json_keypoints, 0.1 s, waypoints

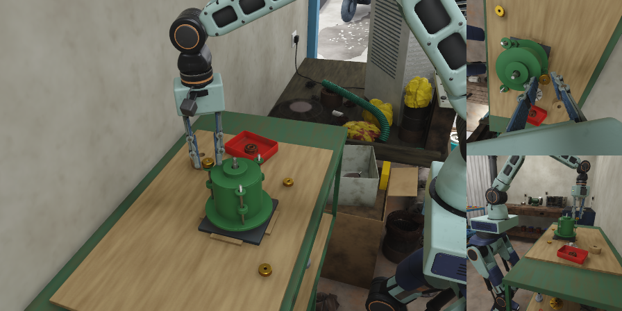R 564 93 177, 0 -1 -100, 88 48 0, 35. Base. Camera 203 735 683, 35 -75 -57, -92 -37 -7
{"arm": {"points": [563.4, 93.4, 297.0, 539.7, 79.4, 177.0, 587.8, 105.7, 177.0]}, "base": [0.0, 0.0, 0.000]}

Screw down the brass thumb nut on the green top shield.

{"arm": {"points": [563.7, 92.6, 296.9, 550.4, 82.3, 177.0, 577.4, 101.1, 176.9]}, "base": [0.3, -0.2, 0.000]}
